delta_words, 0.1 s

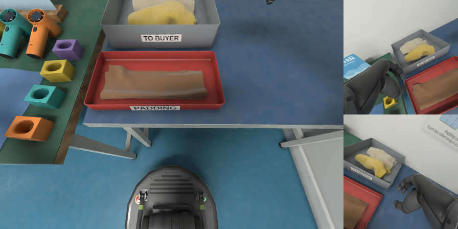R 182 113 303, -21 98 0, -1 0 100, 26, tips 15 26 124, 24 68 125, 6 67 125, -10 40 66, -21 39 60. L -197 86 250, 26 97 0, 0 0 -100, 20, tips 15 -29 124, 24 -64 126, 7 -64 126, -10 -40 66, -22 -39 59. Base. Head 0 45. Camera 1086, 0 92 39, 100 0 0

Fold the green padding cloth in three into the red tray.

R right 1 close 1t500499500i500500500m500501500r500500500l501500499 L right 1 near 1 tipaway 0 open 1t500500500i500500500m500500500r500500500l501499499 B506459501
